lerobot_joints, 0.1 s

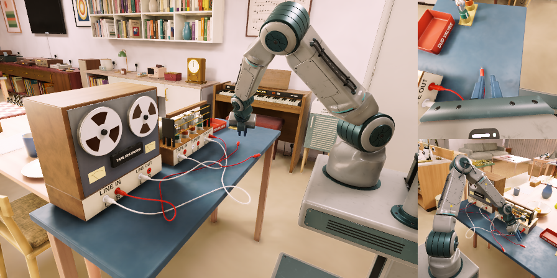R joints -40 44 -57 124 14 15 58, 499 -166 876, 15 -55 -82, -97 -26 0, 13. Torso joints 488. Base. Camera 138 806 1264, 45 -81 -38, -87 -49 3
{"j1.pos": -39.9, "j2.pos": 44.5, "j3.pos": -57.4, "j4.pos": 124.5, "j5.pos": 13.6, "j6.pos": 14.9, "j7.pos": 58.2, "grip.pos": 12, "t1.pos": 488.2, "forward.pos": 0.0, "left.pos": 0.0, "turn_left.pos": 0.0}

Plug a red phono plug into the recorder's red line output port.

{"j1.pos": -39.8, "j2.pos": 44.6, "j3.pos": -57.3, "j4.pos": 124.4, "j5.pos": 13.6, "j6.pos": 14.8, "j7.pos": 58.2, "grip.pos": 12, "t1.pos": 488.2, "forward.pos": 0.0, "left.pos": 0.0, "turn_left.pos": 0.0}
